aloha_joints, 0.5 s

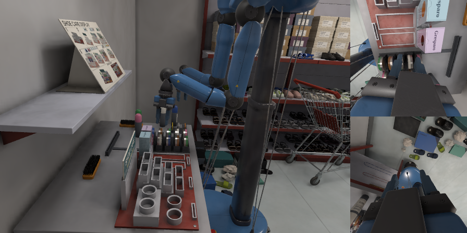R joints 52 -2 101 1 -99 0, 294 -486 926, 1 1 -100, -79 -62 -1, 59. L joints -12 -3 115 -10 -109 85, 416 182 999, 7 16 -98, 97 -23 4, 34. Torso joints 836. Base. Camera 380 1239 1421, -2 -94 -35, -100 0 5
[-0.203, -0.052, 2.002, -0.176, -1.904, 1.481, 0.36, 0.903, -0.038, 1.769, 0.010, -1.727, 0.006, 0.63, 0.836, 0.000, 0.000, 0.000]

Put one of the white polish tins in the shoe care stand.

[-0.206, 0.003, 1.719, 0.085, -1.704, 1.791, 0.36, 0.905, -0.036, 1.766, 0.011, -1.727, 0.004, 0.63, 0.836, 0.000, 0.000, 0.000]
